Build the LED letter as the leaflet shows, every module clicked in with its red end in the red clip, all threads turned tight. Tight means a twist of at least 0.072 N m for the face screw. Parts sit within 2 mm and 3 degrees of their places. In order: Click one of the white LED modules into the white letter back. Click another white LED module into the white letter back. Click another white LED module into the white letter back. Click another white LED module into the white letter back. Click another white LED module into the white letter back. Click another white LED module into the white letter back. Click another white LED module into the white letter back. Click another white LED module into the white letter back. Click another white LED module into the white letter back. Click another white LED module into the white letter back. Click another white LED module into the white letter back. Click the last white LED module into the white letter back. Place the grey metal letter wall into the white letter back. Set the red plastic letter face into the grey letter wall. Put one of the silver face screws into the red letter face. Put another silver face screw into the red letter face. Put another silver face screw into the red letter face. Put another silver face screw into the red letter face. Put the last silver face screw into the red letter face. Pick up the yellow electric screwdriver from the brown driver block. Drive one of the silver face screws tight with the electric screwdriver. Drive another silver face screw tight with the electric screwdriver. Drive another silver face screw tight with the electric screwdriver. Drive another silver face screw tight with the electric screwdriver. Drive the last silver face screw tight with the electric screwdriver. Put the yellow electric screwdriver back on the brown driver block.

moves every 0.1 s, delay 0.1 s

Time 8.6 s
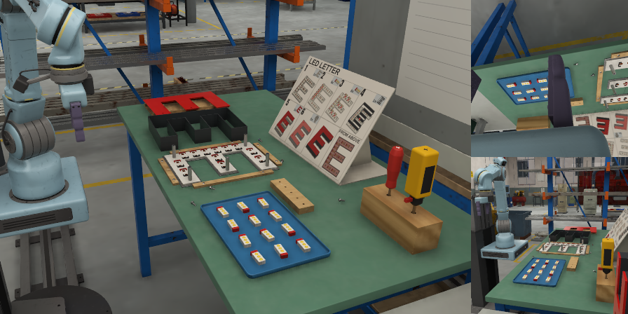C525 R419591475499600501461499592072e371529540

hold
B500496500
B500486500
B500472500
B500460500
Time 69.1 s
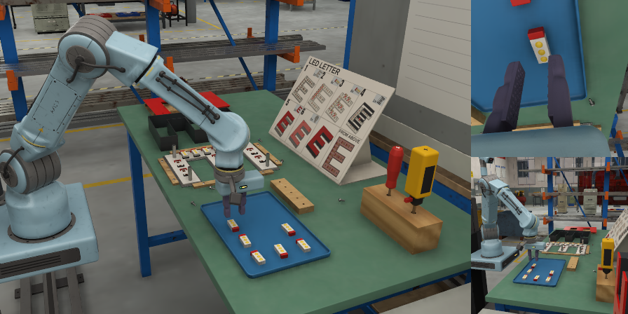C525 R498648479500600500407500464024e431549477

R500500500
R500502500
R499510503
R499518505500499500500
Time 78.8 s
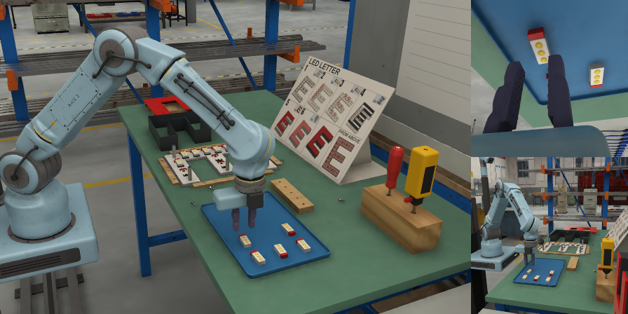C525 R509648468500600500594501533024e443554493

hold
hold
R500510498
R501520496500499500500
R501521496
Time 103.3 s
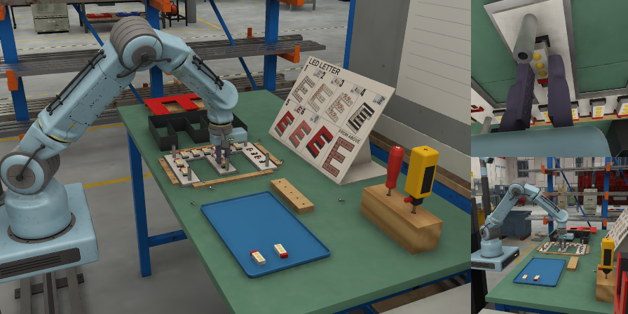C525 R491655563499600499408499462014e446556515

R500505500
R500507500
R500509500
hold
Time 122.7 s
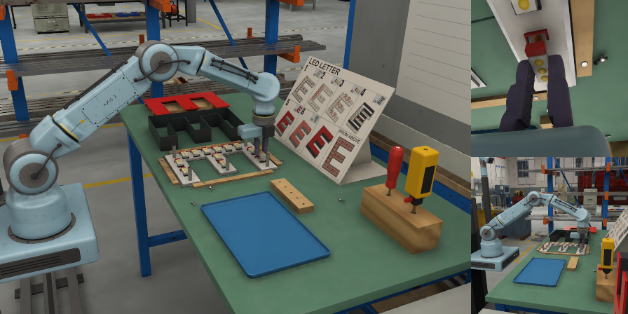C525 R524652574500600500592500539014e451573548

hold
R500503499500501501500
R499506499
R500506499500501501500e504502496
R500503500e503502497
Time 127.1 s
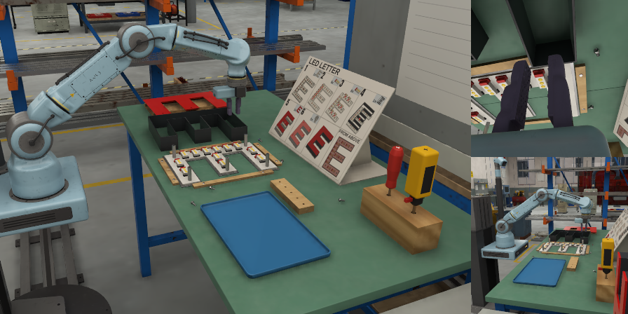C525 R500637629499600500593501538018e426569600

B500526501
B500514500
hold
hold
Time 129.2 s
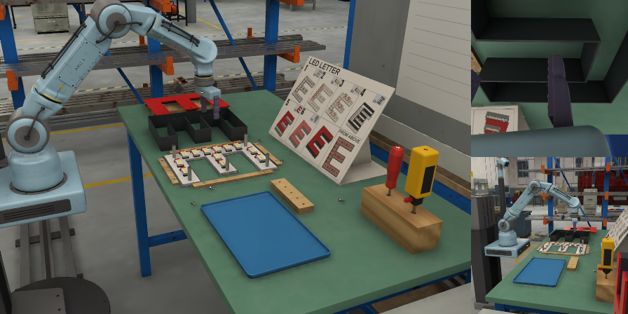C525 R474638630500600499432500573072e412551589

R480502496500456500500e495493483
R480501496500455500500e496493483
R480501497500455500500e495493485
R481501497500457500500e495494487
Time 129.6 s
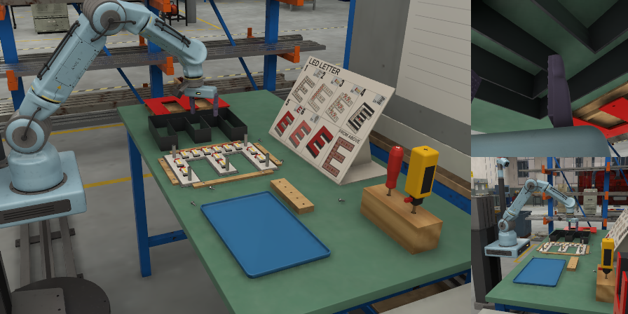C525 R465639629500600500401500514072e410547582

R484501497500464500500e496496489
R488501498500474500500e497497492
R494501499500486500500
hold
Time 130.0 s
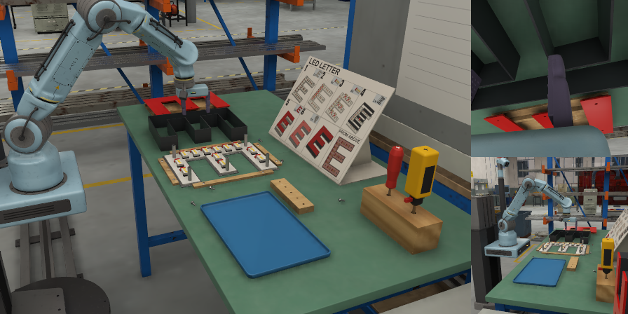C525 R459639628500600500406500466072e408546578

R500500500
hold
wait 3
R501500499
hold
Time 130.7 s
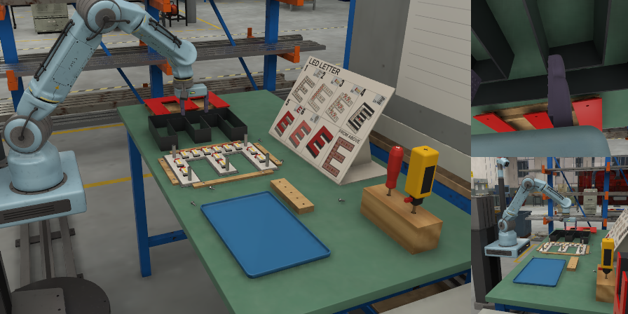C525 R459639628500600500406500465072e408546578

hold
hold
R502508499
R504516498
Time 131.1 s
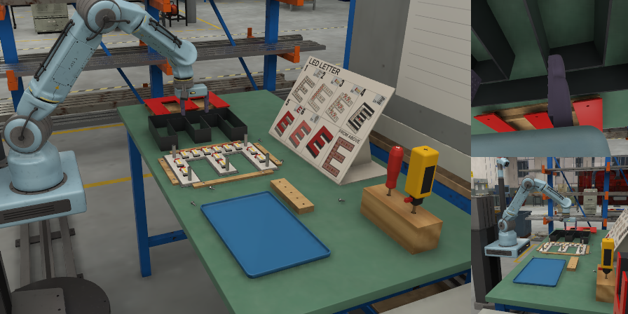C525 R459640627500600500406500466072e409547578

R505520499
R503520500
R502519500
R502515500
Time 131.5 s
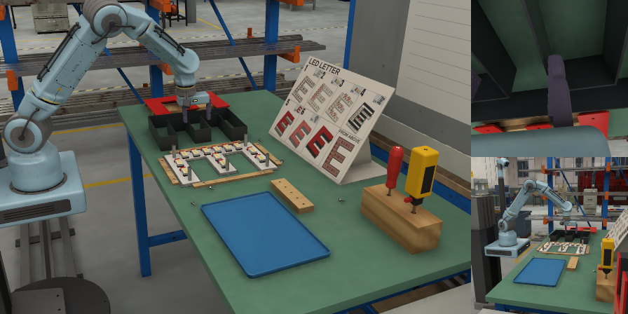C525 R460648627500600500406500465072e414550579

R502509501
R502503501
R502500500
hold
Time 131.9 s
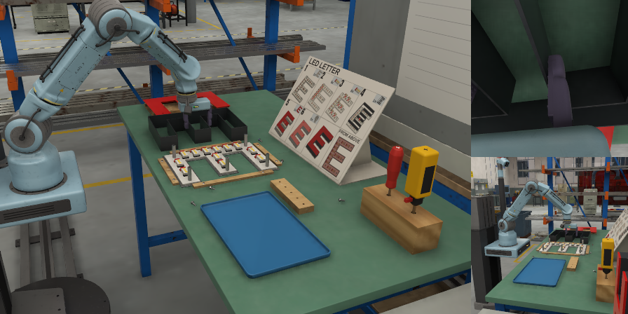C525 R461651627500600500406500465072e415552580

R501500500500500500460
R501500500500500500460
R500500500500500500460
R500500500500500500460
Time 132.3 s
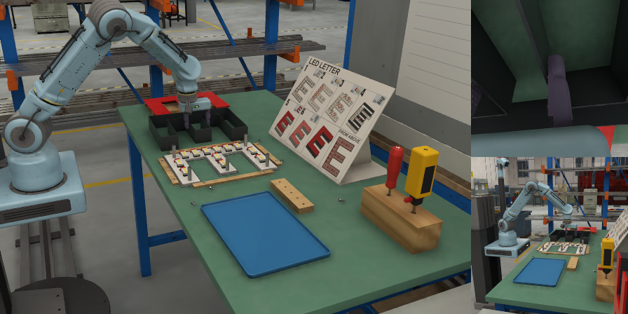C525 R462651627500600500406500465058e415552580

R500500500500500500490
R500500500500500500490
R500500500500500500490
hold
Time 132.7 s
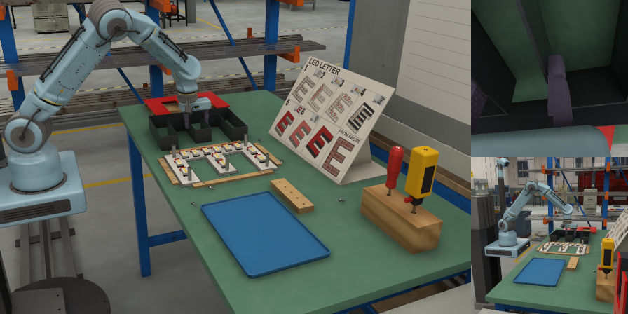C525 R462651627500600500406500465057e415552580

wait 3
R500486500
R500470499
R501456496
R504452490
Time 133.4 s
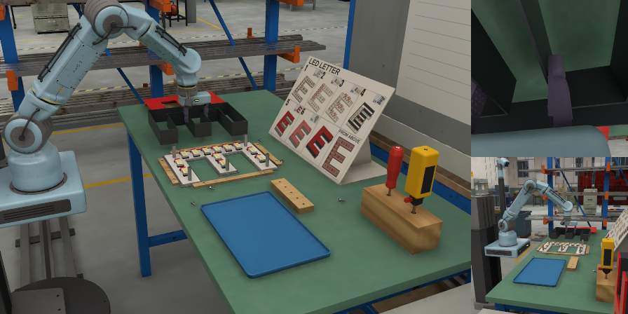C525 R462641626499600500406499465057e411548578

R510468473500499499500
R517487457
R520497448
R520498448500500499500
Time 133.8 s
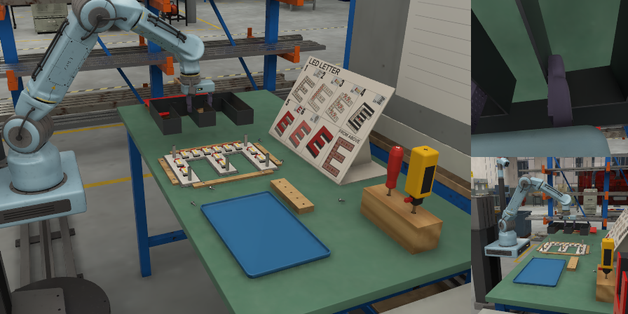C525 R468633610499600500407499464057e407544570

R519498449500499499500
R519499448
R520499447
R519498449500499499500e505506475
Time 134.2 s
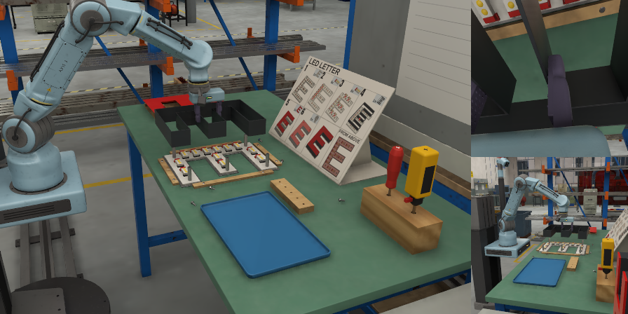C525 R476633588500600500407500463057e408545560

R519499449
R518502452
R512514469500500500500
R505525486
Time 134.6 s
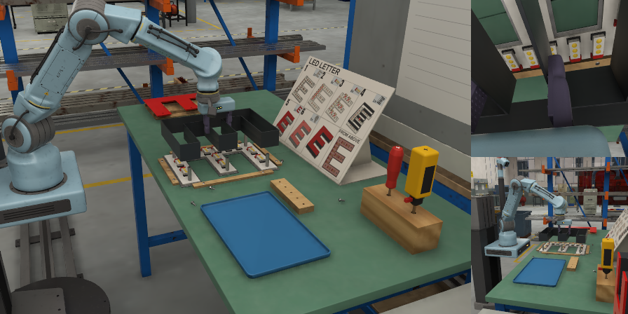C525 R483635568500600501408500462057e411549550

R501529498
R500524501
R499513501
hold
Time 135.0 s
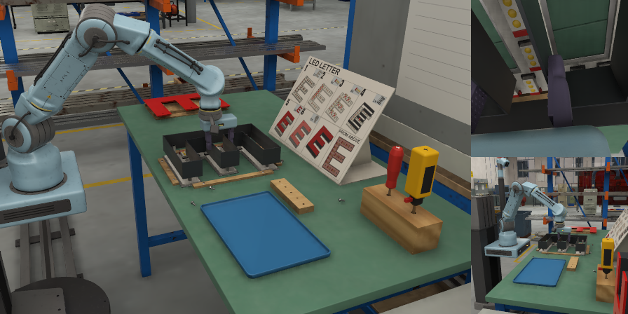C525 R483646568499600500408499462057e415553549

R500498500500500499500
hold
R500499501
R498502501
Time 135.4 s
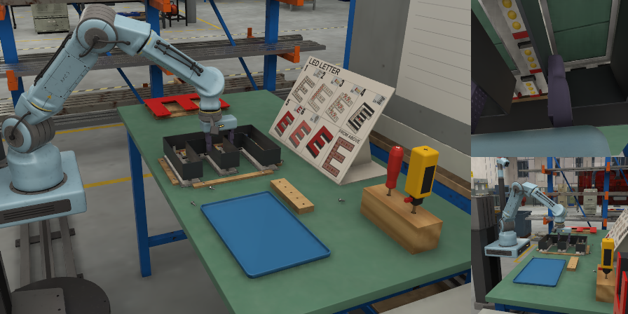C525 R483646568500600500408500462057e415553550

R497505502
R498505502
R500503501
R500503500501500499500
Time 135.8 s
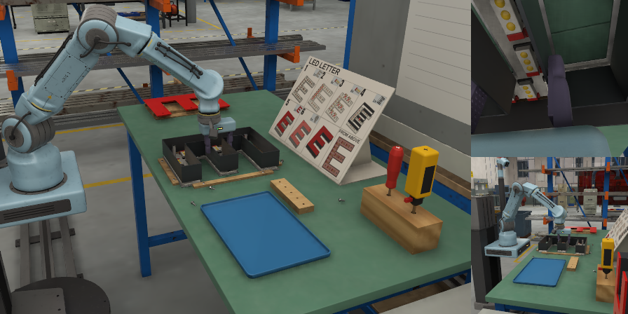C525 R483649569500600500408500462057e416554550

R500503500
R500502500
R500502500
R500502500
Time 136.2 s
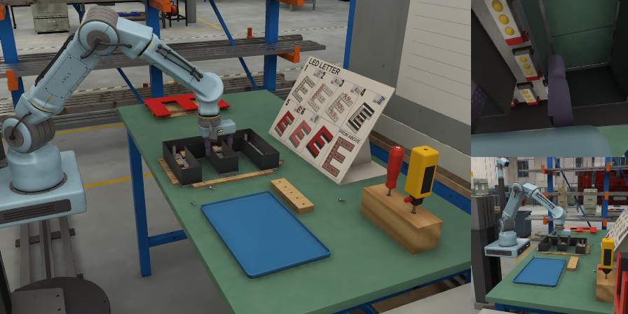C525 R483650569500600501408500462057e417554549

R500501500
hold
R500501500
hold
hold
R500498500
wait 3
R500500500500500500514
hold
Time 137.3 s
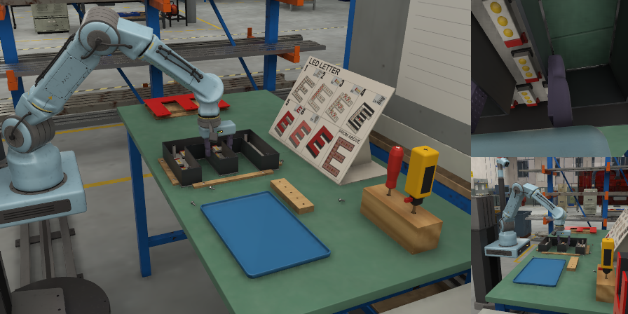C525 R482651569500600500408500462057e417554549

hold
hold
R500501500
R498502499
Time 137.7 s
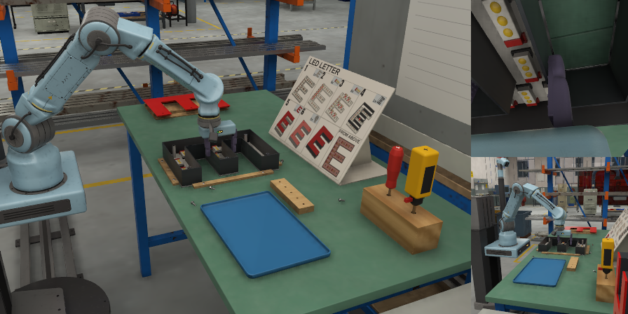C525 R482651569500600501408500462071e417554549

R497502498500500499500
hold
hold
hold
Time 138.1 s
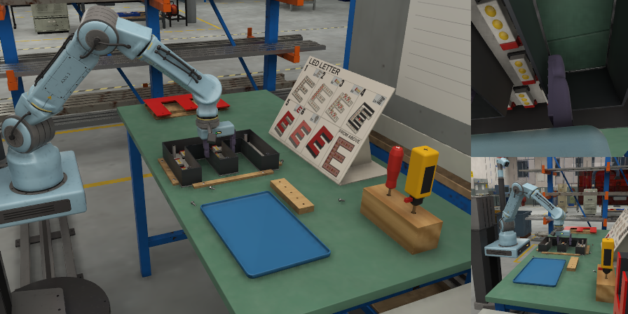C525 R482651568501600501408501462071e416554549

R499486500
R497473503
R492471519
R488480537
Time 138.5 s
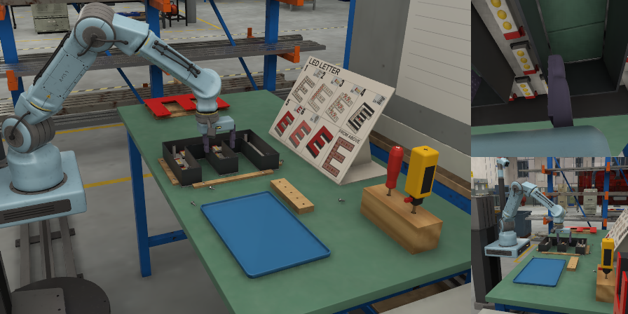C525 R481644569501600501408501462071e412550551

R486489549
R484496552500499501500
R483500554
R484500553
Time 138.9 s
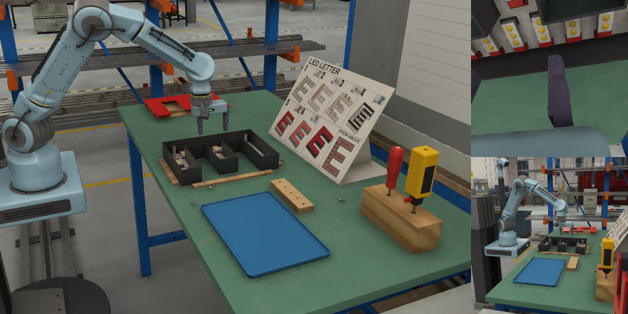C525 R474640590500600500408500461071e410547562

R483500554
R483501553
R483500553500499500500
R484500553
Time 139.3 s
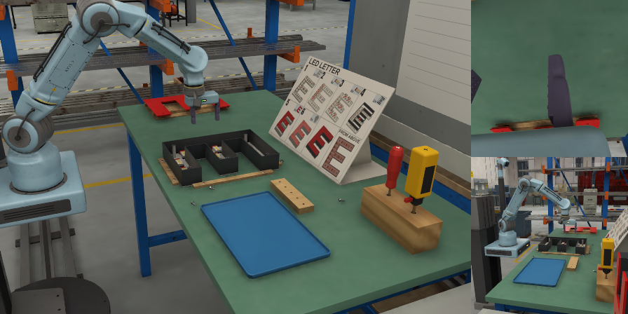C525 R467640614500600500408500461071e410547573

R484500553
R484500555
R484500554
R484500553500499500500
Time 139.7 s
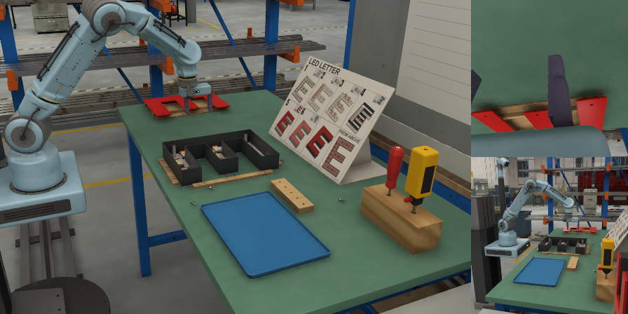C525 R460640637500600500408500460071e411550586

R483499554
R483500553
R484500553e503514531
R484500554
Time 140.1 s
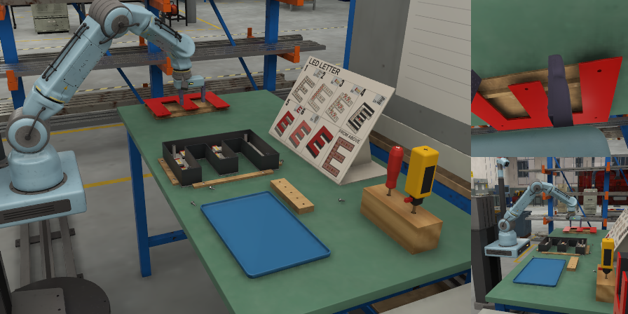C525 R452640663500600499409500459071e412555600

R483500555501499500500
R482500555
R484500552
R485502550
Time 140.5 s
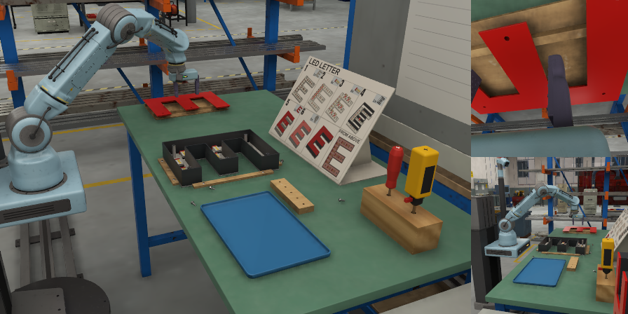C525 R446640684500600500409500458071e411563617

R488509538
R492515524
R498512509
hold
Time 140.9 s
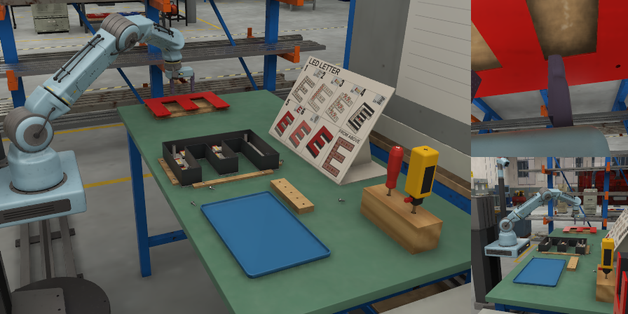C525 R442644698500600500409500458071e410570626

R500500500
hold
hold
hold
R503509499
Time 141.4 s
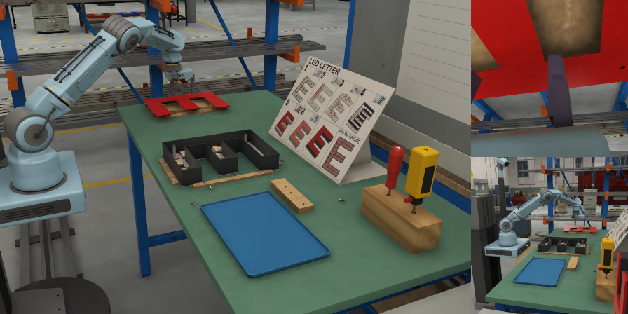C525 R442644699500600500409500458071e410570626

R506518499
R507522500
R505519501
R503510502
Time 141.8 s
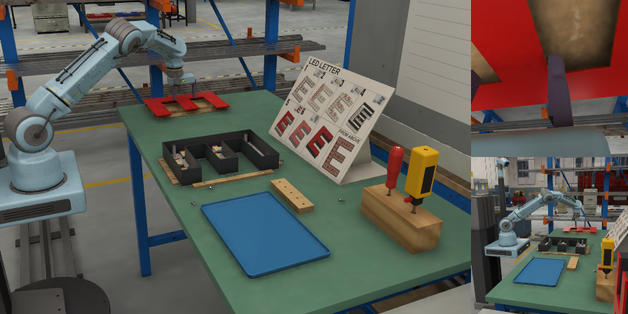C525 R444652698500600500409500458071e413574628

R503504501
R502500501
hold
hold
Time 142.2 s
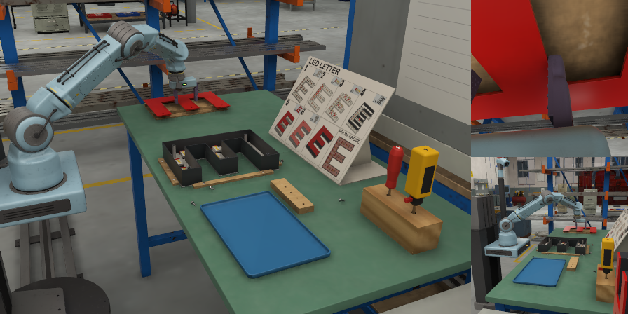C525 R445653699500600500409500458071e413576628

R500500500500500500460
R500500500500500500460
R500500500500500500460
R500500500500500500460
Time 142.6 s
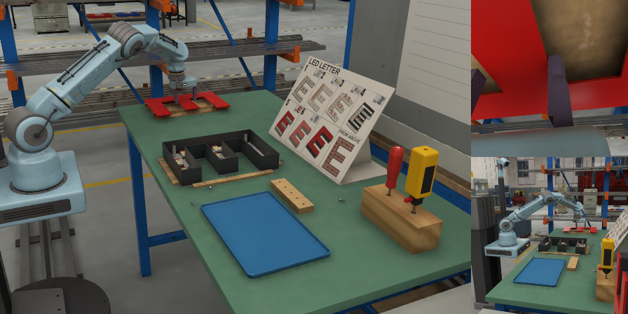C525 R445653699500600500409500458057e413576628

R500500500500500500490
R500500500500500500490
R500500500500500500490
hold
